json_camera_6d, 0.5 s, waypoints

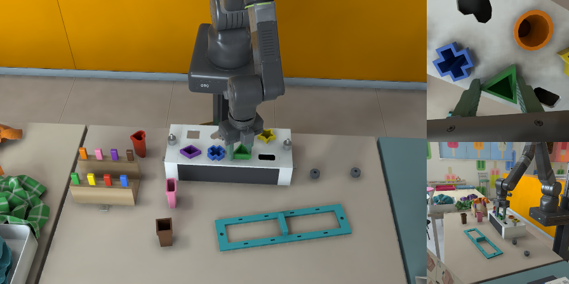R 71 29 1362, -1 68 73, 90 -32 31, 47. Base. Camera 1125, 0 -67 -74
{"arm": {"position": [0.071, 0.029, 1.362], "rotation": [-0.445, -0.657, 0.608, 0.895, -0.320, 0.310], "gripper": 0.047}, "base": [0.000, 0.000, 0.000]}

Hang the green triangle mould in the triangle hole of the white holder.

{"arm": {"position": [0.072, 0.034, 1.368], "rotation": [-0.446, -0.651, 0.614, 0.895, -0.319, 0.311], "gripper": 0.062}, "base": [0.000, 0.000, 0.000]}
